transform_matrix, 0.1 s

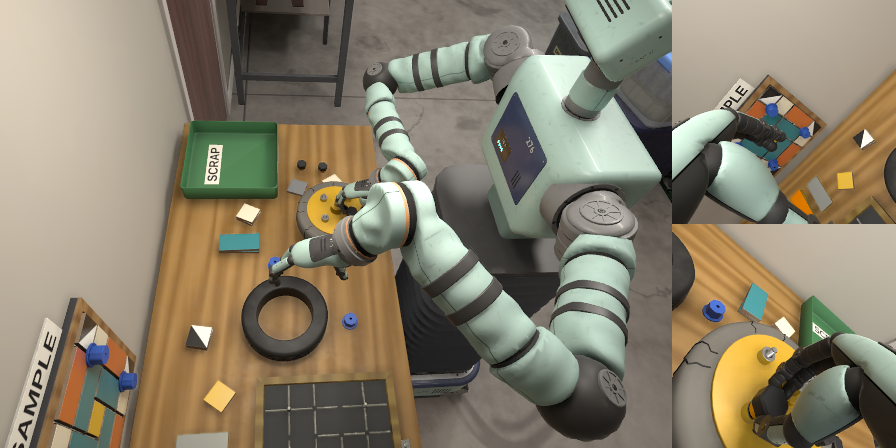R 359 -56 1008, 0 0 -100, 95 -32 0, 24, tips 13 20 105, 20 57 105, 6 57 105. L 488 280 1310, 0 0 -100, -100 0 0, 81, tips 13 10 103, 20 -89 104, 5 -89 105. Base. Camera 523 581 1898, -11 -55 -83, -99 7 9
right matrix: 0.319 0.948 0.003 0.359 0.948 -0.319 0.003 -0.056 0.004 0.002 -1.000 1.008; gripper: 0.024; thumb: 0.013 0.020 0.105; index: 0.020 0.057 0.105; middle: 0.006 0.057 0.105
left matrix: 0.001 -1.000 -0.005 0.488 -1.000 -0.001 -0.003 0.280 0.003 0.005 -1.000 1.310; gripper: 0.081; thumb: 0.013 0.010 0.103; index: 0.020 -0.089 0.104; middle: 0.005 -0.089 0.105
base: 0.000 0.000 0.000

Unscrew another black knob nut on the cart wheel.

right matrix: 0.293 0.956 0.002 0.358 0.956 -0.293 -0.002 -0.056 -0.001 0.003 -1.000 1.008; gripper: 0.023; thumb: 0.013 0.022 0.104; index: 0.020 0.055 0.105; middle: 0.005 0.056 0.105
left matrix: 0.001 -1.000 -0.003 0.487 -1.000 -0.001 -0.002 0.278 0.002 0.003 -1.000 1.310
